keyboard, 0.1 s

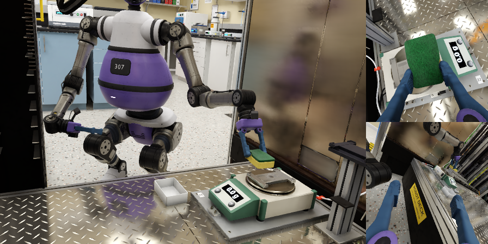R -368 472 1317, 99 7 -7, -5 -35 -94, 100. L 287 399 999, 19 80 -56, -95 0 -32, 49. Camera 598, 2 29 96, 100 -7 0

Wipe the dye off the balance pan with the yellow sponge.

L> d16 q1 x2
